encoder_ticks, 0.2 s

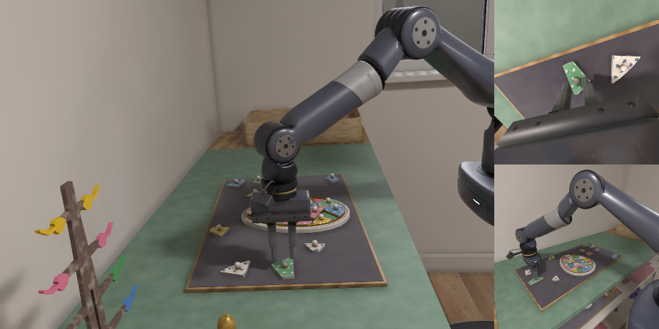R joints -26 67 48 0 65 -64, 611 275 50, 0 0 -100, 100 1 0, 24. Torso joints 478. Base. Camera 582 1128 484, 10 -95 -28, -99 -8 -8
1747,2807,2600,2051,2783,1320,24,478,0,0,2048

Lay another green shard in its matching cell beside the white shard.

1747,2819,2603,2051,2768,1320,24,478,0,0,2048
